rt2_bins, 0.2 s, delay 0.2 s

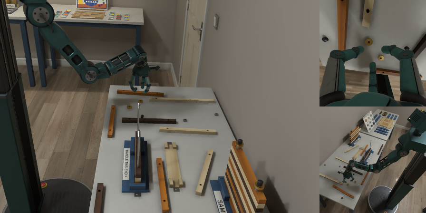R 516 220 94, 0 -1 -100, -34 -94 1, 49, tips 0 -33 152, 29 17 152, -28 16 152. Base. Camera 391 -1294 864, 13 86 -50, 99 -12 6

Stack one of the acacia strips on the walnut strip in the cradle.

0 133 154 127 129 128 140 169 128 128 128 128 128 128 128 128 128 128 128 128
